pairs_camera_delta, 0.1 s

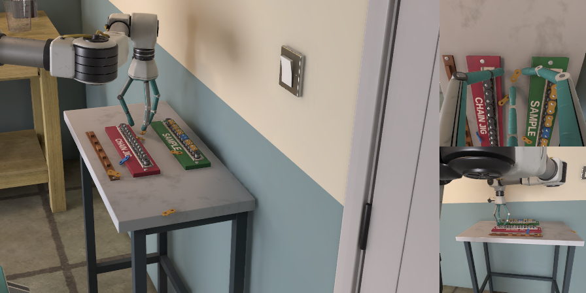R -233 -67 1947, -9 91 41, 99 13 -9, 41, tips 0 -27 200, 24 14 199, -23 13 199. Base. Camera 756, 3 -91 -40

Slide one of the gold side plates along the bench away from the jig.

position x=+0 y=+1 z=+1 rotation rx=-0.2 ry=+0.6 rz=-0.2 grip=-12 thumb thumb_x=+0 thumb_y=+9 thumb_z=+0 index index_x=-7 index_y=-4 index_z=+0 middle middle_x=+7 middle_y=-4 middle_z=+0 | base forward=+0 left=+0 turn_left=+0.0
